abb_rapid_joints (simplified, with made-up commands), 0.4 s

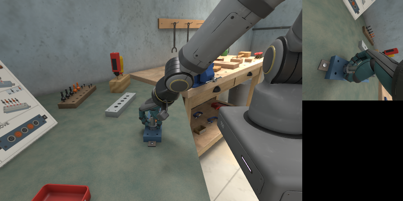R joints -76 39 -71 140 12 6 30, 394 -51 897, -13 -23 -97, 87 -50 0, 29, tips 12 18 105, 21 60 105, 5 59 105. Torso joints 580. Base. Camera 348 378 1167, 10 -91 -39, -99 -9 -4
MoveAbsJ [-76.2,39.3,-70.7,140.0,11.6,6.1,30.2], v10, fine, tool0;
g_MoveTo 28.8;
Set_thumb [12.3,18.0,104.6];
Set_index [20.6,59.7,105.1];
Set_middle [5.4,59.1,105.1];
Set_torso [580.1];
Set_base [0.0,0.0,0.0];

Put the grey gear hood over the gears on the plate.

MoveAbsJ [-76.2,39.3,-70.8,140.1,11.6,6.0,30.2], v10, fine, tool0;
g_MoveTo 43.4;
Set_thumb [12.3,11.5,104.6];
Set_index [20.6,67.4,105.1];
Set_middle [5.4,67.8,105.2];
